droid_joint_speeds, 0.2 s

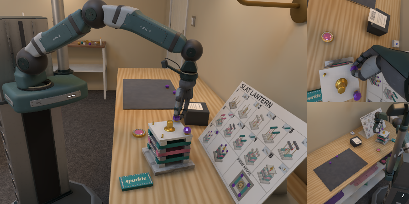R joints -36 49 63 68 -72, 560 330 158, 19 -57 -80, -25 76 -60, 14, tips 15 32 123, 21 61 125, 4 63 125. Torso joints 615. Base. Camera 1082 -293 545, -67 63 -39, 67 74 5

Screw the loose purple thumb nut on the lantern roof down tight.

[0.06, 0.12, -0.22, 0.10, 1.08, 1.00, 0.000, 0.000, 0.000, 0.000, 0.000, 0.000, 0.000, 0.000, 0.000, 0.000, 0.000, 0.000, 0.00]
